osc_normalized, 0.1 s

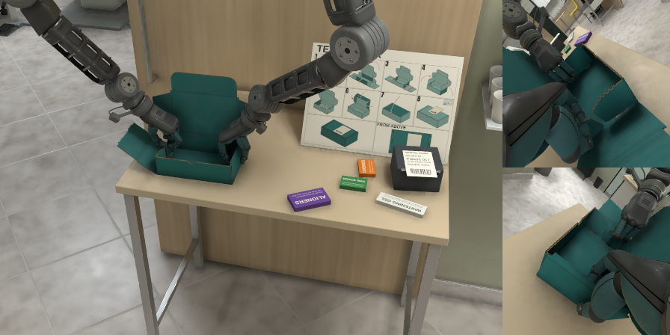R 83 -54 823, 9 -8 -99, -21 97 -10, 14, tips 15 32 123, 21 61 124, 4 61 124, -12 62 121. L 52 148 832, 18 2 -98, -18 98 -1, 0, tips 17 -41 106, 19 -56 107, 7 -45 63, -10 -43 55. Base. Camera -1166 -656 1807, 74 33 -59, 40 -92 -1

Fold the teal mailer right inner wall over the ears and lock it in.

[0.001, -0.008, 0.002, 0.014, -0.009, 0.013, 1.00, 0.000, 0.000, 0.000, -0.001, -0.010, 0.001, 0.000, -0.007, 0.005, 0.000, -0.022, 0.000, 0.000, 0.000, 0.000, 0.000, 0.000, 0.000, 1.00, 0.000, 0.000, 0.000, 0.000, 0.000, 0.000, 0.000, 0.000, 0.000, 0.000, 0.000, 0.000, 0.000, 0.000, 0.000]
